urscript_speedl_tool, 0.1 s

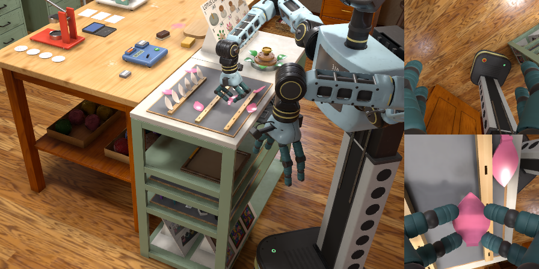R 152 1004 1604, 16 98 -8, 84 -18 -51, 23, tips 19 -20 108, 19 19 108, -19 18 108, -19 -18 108. L 203 729 895, 0 100 0, -48 0 88, 112, tips 19 66 131, 19 -66 131, -19 -66 131, -19 66 131. Base. Camera 1918, 2 59 81, 100 -3 0

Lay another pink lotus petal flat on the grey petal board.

speedl(in_tool([0.058, 0.041, -0.001, -0.57, 0.17, 1.32]), a=5) # right
rq_move(212) # right
set_thumb([0.000, 0.000, 0.000]) # right
set_index([0.000, 0.000, 0.000]) # right
set_middle([0.000, 0.000, 0.000]) # right
set_ring([0.000, 0.000, 0.000]) # right
speedl(in_tool([0.000, 0.000, 0.000, 0.00, 0.00, 0.00]), a=5) # left
rq_move(0) # left
set_thumb([0.000, 0.000, 0.000]) # left
set_index([0.000, 0.000, 0.000]) # left
set_middle([0.000, 0.000, 0.000]) # left
set_ring([0.000, 0.000, 0.000]) # left
set_base([0.000, 0.000, 0.00])
